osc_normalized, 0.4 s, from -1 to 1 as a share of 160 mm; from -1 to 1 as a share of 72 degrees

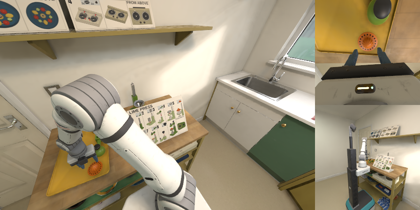R 410 328 89, 0 1 -100, 7 -100 -1, 59. Base. Camera -2 110 726, 69 -35 -63, -46 -89 0

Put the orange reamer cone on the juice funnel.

[0.018, -0.006, -0.330, 0.000, 0.000, 0.000, -0.07, 0.000, 0.000, 0.000]
